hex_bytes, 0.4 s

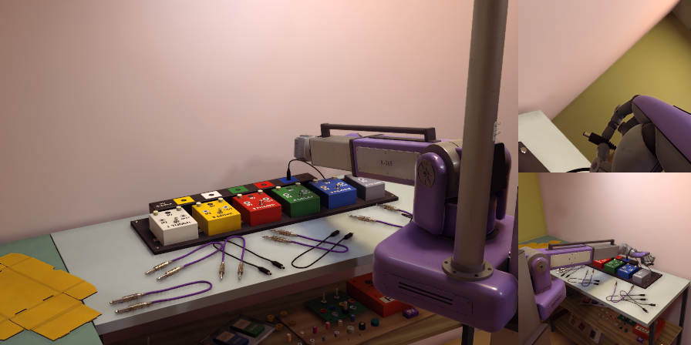R 309 693 2034, 63 73 26, 60 -67 43, 0, tips 19 37 104, 21 58 104, 7 33 70, -8 29 64, -17 31 56. Base. Camera 797, -1 34 94, 100 2 0

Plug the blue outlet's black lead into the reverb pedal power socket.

7E47A87097137C9537FFF800800800800800800800800800800800800800800800800800800
